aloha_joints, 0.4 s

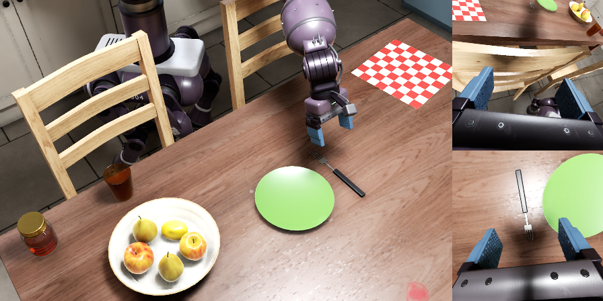R joints 107 24 119 72 100 58 -33, 717 -638 144, 26 -28 -93, -70 -71 2, 85. L joints 34 21 -9 140 -118 82 -4, 493 50 229, 25 -86 -44, -91 -37 20, 94. Torso joints 156. Camera 645 -1527 1068, -14 65 -75, 99 16 -5
[0.592, 0.367, -0.153, 2.439, -2.058, 1.440, -0.064, 1.00, 1.868, 0.414, 2.072, 1.251, 1.750, 1.008, -0.580, 0.91, 0.156]

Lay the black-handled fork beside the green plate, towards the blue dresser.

[0.592, 0.368, -0.153, 2.439, -2.058, 1.440, -0.064, 1.00, 1.874, 0.410, 2.069, 1.262, 1.746, 1.014, -0.583, 1.00, 0.156]
